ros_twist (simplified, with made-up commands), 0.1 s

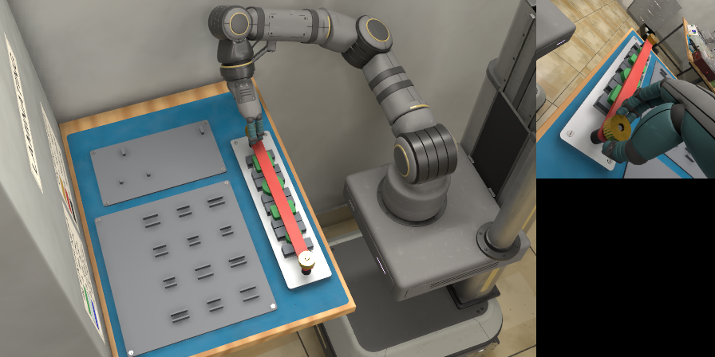R 367 -155 883, 0 -1 -100, 10 100 -1, 31, tips 13 17 104, 20 61 105, 6 61 105. Base. Camera 614 655 1980, -18 -52 -83, -94 33 0

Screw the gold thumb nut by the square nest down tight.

twist: {linear: {x: 0.000, y: 0.000, z: 0.000}, angular: {x: 0.00, y: 0.00, z: 0.05}}
gripper: {position: 0.031}
thumb: {thumb_x: 0.000, thumb_y: 0.000, thumb_z: 0.000}
index: {index_x: 0.000, index_y: 0.000, index_z: 0.000}
middle: {middle_x: 0.000, middle_y: 0.000, middle_z: 0.000}
cmd_vel: {linear: {x: 0.000, y: 0.000}, angular: {z: 0.00}}
